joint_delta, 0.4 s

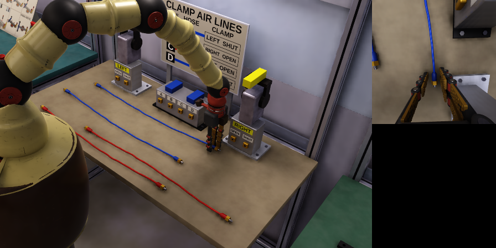R joints 22 50 32 62 3 33 66, 677 -247 882, 5 1 -100, 100 0 5, 32. Torso joints 409. Base. Camera -374 -882 1901, 64 47 -60, 63 -78 5

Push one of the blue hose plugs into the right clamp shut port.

R500503502499501492494468 B500500500
